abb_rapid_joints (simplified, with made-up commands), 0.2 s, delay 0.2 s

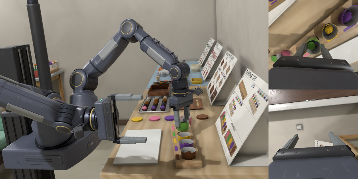R joints 107 41 80 136 149 43 -128, 459 -391 260, 100 -7 0, 0 0 -100, 110. L joints -12 51 4 82 -27 56 -3, 536 86 77, 0 0 -100, -57 -82 0, 54. Torso joints 486. Base. Camera 626 -1135 520, -22 95 -22, 97 21 -9
T_ROB_R: MoveAbsJ [106.8,40.6,80.1,135.8,148.7,42.7,-128.5], v10, fine, tool0;
T_ROB_R: g_MoveTo 109.5;
T_ROB_L: MoveAbsJ [-12.2,50.8,3.5,82.0,-27.0,55.8,-3.2], v10, fine, tool0;
T_ROB_L: g_MoveTo 54.2;
Set_torso [486.3];
Set_base [0.0,0.0,0.0];

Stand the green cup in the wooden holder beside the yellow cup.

T_ROB_L: MoveAbsJ [-11.8,53.5,2.8,82.5,-27.8,52.4,-2.7], v60, fine, tool0;
T_ROB_L: g_MoveTo 50.0;
